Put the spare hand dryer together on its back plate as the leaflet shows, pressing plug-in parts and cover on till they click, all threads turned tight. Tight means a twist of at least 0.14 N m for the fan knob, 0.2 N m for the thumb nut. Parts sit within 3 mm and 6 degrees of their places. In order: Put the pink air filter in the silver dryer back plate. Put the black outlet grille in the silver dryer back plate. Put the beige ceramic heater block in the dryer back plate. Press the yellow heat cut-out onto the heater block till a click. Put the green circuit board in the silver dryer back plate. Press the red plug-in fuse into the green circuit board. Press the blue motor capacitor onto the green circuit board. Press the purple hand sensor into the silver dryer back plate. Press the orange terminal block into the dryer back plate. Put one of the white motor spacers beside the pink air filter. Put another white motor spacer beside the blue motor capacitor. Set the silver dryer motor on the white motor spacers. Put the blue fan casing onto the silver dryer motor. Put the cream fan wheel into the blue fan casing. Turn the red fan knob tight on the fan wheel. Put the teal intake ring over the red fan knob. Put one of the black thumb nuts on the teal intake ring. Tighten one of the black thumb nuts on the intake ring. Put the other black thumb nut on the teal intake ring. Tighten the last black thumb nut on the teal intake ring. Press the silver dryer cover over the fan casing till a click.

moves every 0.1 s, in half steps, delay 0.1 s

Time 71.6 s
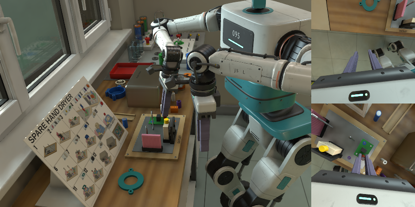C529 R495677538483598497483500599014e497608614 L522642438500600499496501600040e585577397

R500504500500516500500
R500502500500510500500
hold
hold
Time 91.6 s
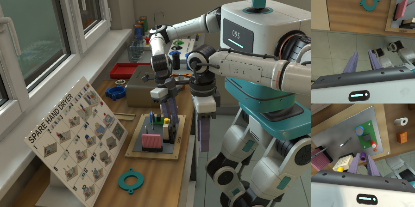C529 R503681524513598489565500576033e496613607 L522642438500600499496501600040e585577397

hold
R500490500
R500478500
R500458500
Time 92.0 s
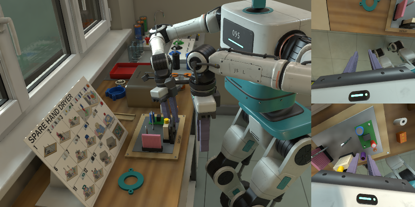C529 R503678524513598489564500576033e496611607 L522642438500600499496501600040e585577397

R500442500
R498434499e491462496
R501434503502502501522
R502448516502512501500
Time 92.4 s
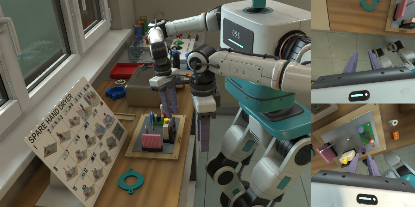C529 R503665524513599489565500576033e494604607 L522642438500600499496501600040e585577397

R502468536504526500500
R504496565508548501500
R505520587511564505500
R509534600513572506500
